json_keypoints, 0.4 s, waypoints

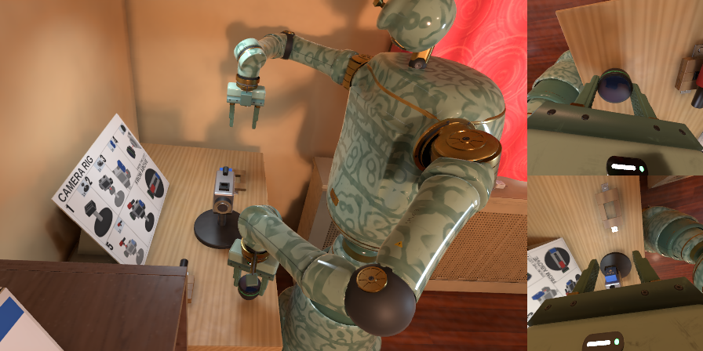R 401 -246 282, 1 0 -100, -100 8 -1, 60. L 398 193 63, 0 -1 -100, 90 -43 1, 55. Base. Camera 514 678 734, -18 -80 -57, -98 13 13
{"right": {"points": [399.9, -245.7, 401.7, 440.5, -249.1, 281.9, 360.7, -242.5, 281.5]}, "left": {"points": [397.7, 194.6, 182.8, 431.6, 177.2, 63.1, 364.2, 209.3, 62.6]}, "base": [0.0, 0.0, 0.000]}

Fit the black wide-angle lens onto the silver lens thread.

{"right": {"points": [399.8, -245.7, 401.7, 440.4, -249.1, 281.9, 360.6, -242.6, 281.4]}, "left": {"points": [454.8, 173.3, 303.2, 483.8, 137.3, 187.8, 419.6, 145.1, 187.4]}}
